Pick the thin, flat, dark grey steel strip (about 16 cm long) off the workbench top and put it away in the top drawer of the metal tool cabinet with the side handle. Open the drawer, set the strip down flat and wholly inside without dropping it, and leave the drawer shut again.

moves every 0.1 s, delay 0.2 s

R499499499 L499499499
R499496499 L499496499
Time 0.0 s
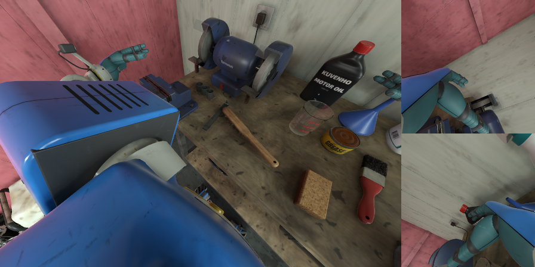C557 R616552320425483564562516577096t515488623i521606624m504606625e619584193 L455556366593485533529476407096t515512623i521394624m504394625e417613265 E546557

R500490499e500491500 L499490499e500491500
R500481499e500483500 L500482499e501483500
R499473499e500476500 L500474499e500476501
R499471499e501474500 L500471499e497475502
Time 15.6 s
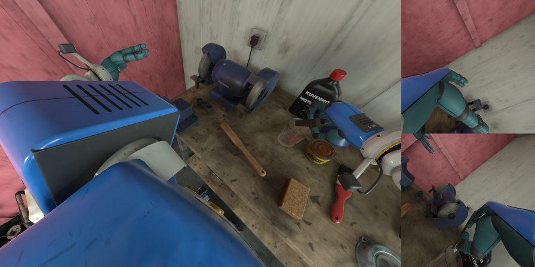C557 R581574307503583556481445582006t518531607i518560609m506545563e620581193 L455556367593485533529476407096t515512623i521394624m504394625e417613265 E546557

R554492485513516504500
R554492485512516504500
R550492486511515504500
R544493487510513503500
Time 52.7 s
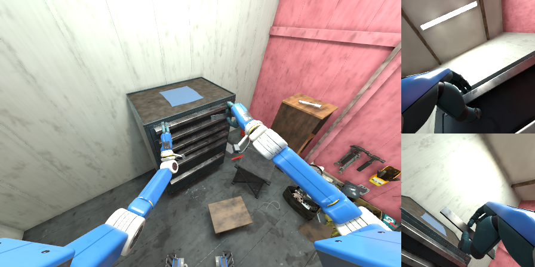C541 R530580370470559575479419555007t518532607i518562608m507545562e609606273 L452623399474499597500600501050t515485624i521421625m504420625e443622277 E498541

Lt500496500i500505500m500505500
Lt500496500i500505500m500505500
Lt500496500i500505500m500505500
Lt500496500i500505500m500505500
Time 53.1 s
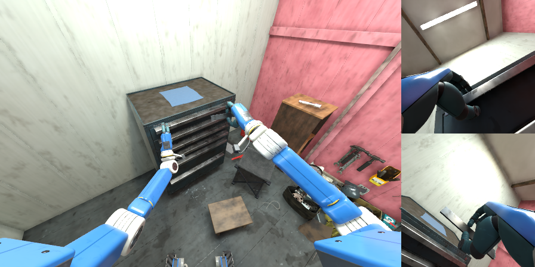C541 R530580370470559575479419555007t518532607i518562608m507545562e609606272 L452623399474500597500600500038t515480624i521427625m504427625e443622277 E498541

Lt500496500i500505500m500505500
Lt500496500i500505500m500505500
Lt500496500i500505500m500505500
Lt500496500i500505500m500505500
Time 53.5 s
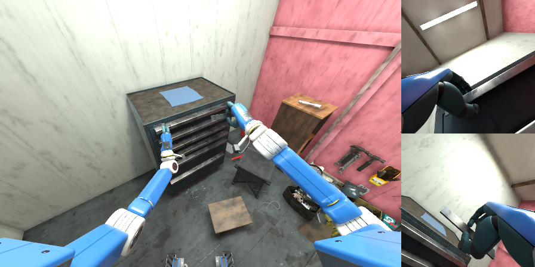C541 R530580370470559575479419555007t518532607i518562608m507545562e609606272 L452623399474500597500600500027t515475624i521433625m504433625e443622277 E498541

Lt500495500i500501500m500503500
Lt500495500m500500499
Lt500495500
Lt500498500
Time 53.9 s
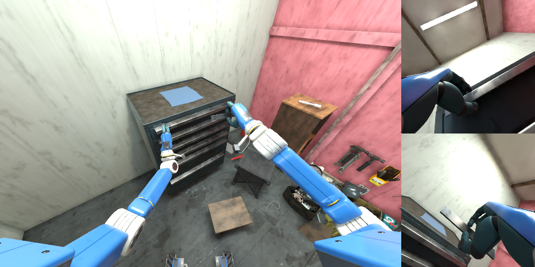C541 R530580370470558575479419554007t518532607i518562608m507545562e609606273 L452622399474499597500600501019t516471624i521436626m504437626e443622277 E498541

L499499499t500490497i500509497m500506498
Lt502480492i499517494m500510497
Lt503472487i499522491m500513495
Lt503473488i499521492
Lt503474489
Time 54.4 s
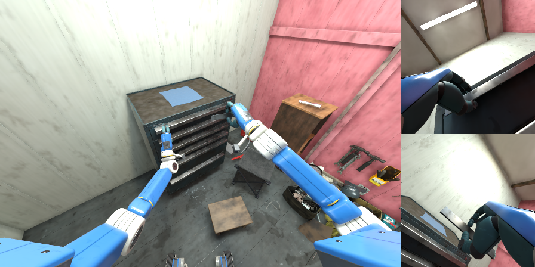C541 R530580370470559575479419555007t518532607i518562608m507545562e609606273 L452623399474499597500600501015t515466624i521437625m504437625e443622277 E498541

Lm501511496
hold
hold
L504499492
L509499484
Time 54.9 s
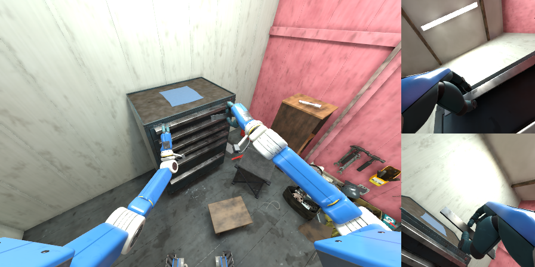C541 R530580370470559575479419555007t518532607i518562608m507545562e609606272 L452622399474498597499600502013t515466623i522438625m505438625e443621278 E498541

L517499473
L524499463
L529499455
L531499453e509518458
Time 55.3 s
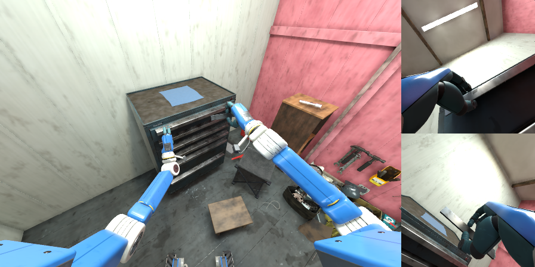C541 R530580370470559575479419555007t518532607i518562608m507545562e609605271 L455622394474499597500600501013t515466624i522438625m505437625e445624272 E498541

L531500454
L530500455
L530500456e508509463
L530500456t504474489e504507467
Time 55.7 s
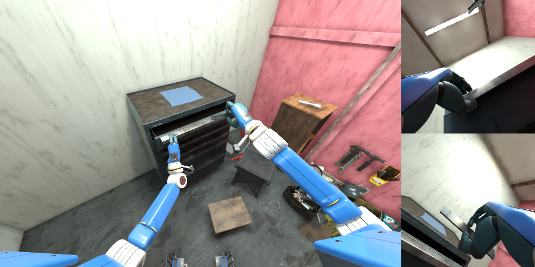C541 R530580370470559575479419555007t518532607i518562608m507545562e609605273 L466622378474499597500600501013t515466624i522438625m505438625e447631258 E498541

L530500456e505506467
L529500459e504505470
L524500466e501503478
L518500475e499501485
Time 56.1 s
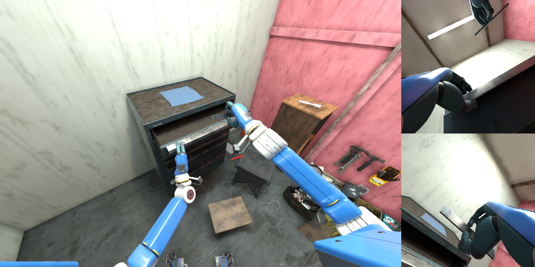C541 R530580370470559575479419555007t518532607i518562608m507545562e609605273 L477622362474498597500600502013t515466624i522438625m505438625e450634245 E498541

L511500486e501500491
Le502500495
hold
L502500499t505474489
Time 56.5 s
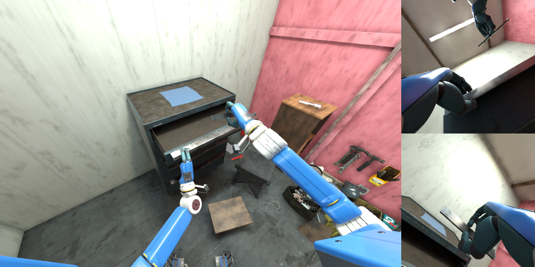C541 R530580371470558575479419554007t518532607i518562608m507545562e609606273 L483622354474498597500600502013t515466624i522438625m505438625e450635239 E498541

hold
R498499501498500499500
R494501505496500498500
R489503512492500497500
R483506518487500495500
R479507523484500494500
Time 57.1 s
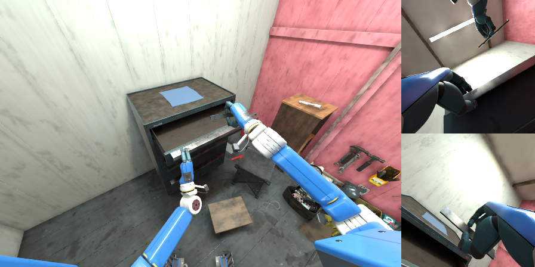C541 R529580371471561574478420556007t518532607i518562608m507545562e609604275 L483622354474498597500600502013t516466624i522438625m505438625e450635239 E498541

R476508525482501493500
R474509526481501493500
R474509527480500493500
R474510527480500493500
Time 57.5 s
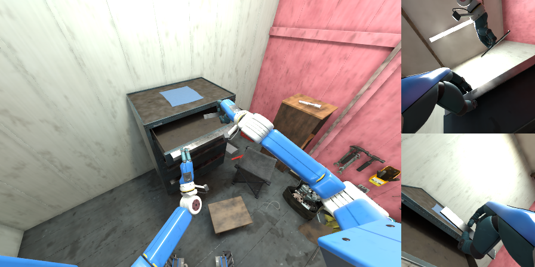C541 R522584379476576561473435571007t518532607i518562608m507545562e604596289 L483622354474498597500600502013t516466624i522438625m505438625e450635239 E498541

R475510527480500492500
R474510527481500492500
R474512528481500493500
R475517527481501493500
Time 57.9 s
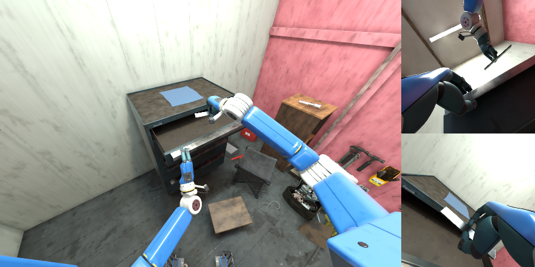C541 R512590389485591538468459585007t518532607i518562608m507545562e591586305 L483622354474498597500600502013t516466624i522438625m505438625e450635239 E498541

R476524526481501493500
R479532522484501494500
R483539518488500495500
R490542512493500497500
